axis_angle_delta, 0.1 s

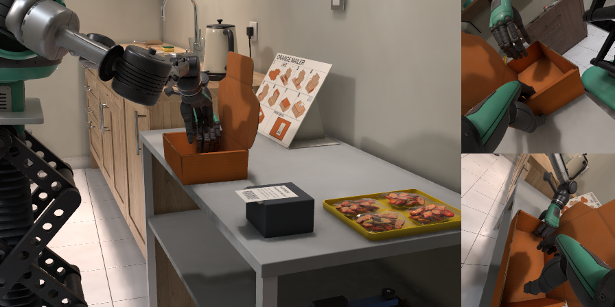R 455 1 884, 7 -4 -100, 43 90 0, 79, tips 15 -1 125, 21 92 126, 4 95 125, -12 96 122, -28 91 108. L 519 167 796, -10 -11 -99, 8 99 -12, 22, tips 15 -32 123, 21 -69 125, 4 -69 125, -12 -69 121, -28 -66 109. Base. Camera 35 -1487 1249, 32 91 -26, 94 -33 0

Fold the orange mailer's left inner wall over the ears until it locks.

right position: 0.0 0.0 0.0; gripper: 6.1; thumb: 0.0 1.0 0.0; index: 0.0 -1.1 0.0; middle: 0.0 -1.2 0.1; ring: 0.0 -1.1 0.0; little: 0.0 -1.2 0.1
left position: 0.0 0.0 0.0; gripper: 0.7; thumb: 0.3 -2.3 -0.9; index: -0.1 1.7 -0.5; middle: 0.0 0.7 -0.2; ring: 0.0 0.3 -0.1; little: 0.0 0.0 0.0
base: 0.0 0.0 0.0
